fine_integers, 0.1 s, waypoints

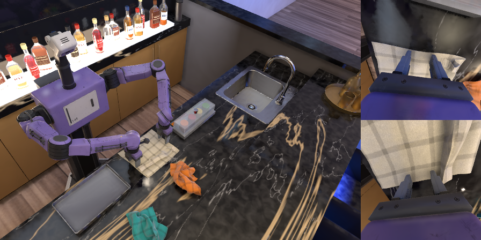R 473 48 21, -1 0 -100, 100 -1 -1, 48. L 478 284 23, -1 0 -100, 100 0 -1, 48. Base. Camera 1121 -455 1261, -40 55 -73, 75 65 8
47272,4792,2133,-22257,-22100,36,4849,47810,28435,2269,-22223,-22128,48,4842,0,0,0

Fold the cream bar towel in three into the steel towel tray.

47288,4780,1993,-22265,-22104,10,4849,47757,28414,2110,-22166,-22289,-12,4842,0,0,-2
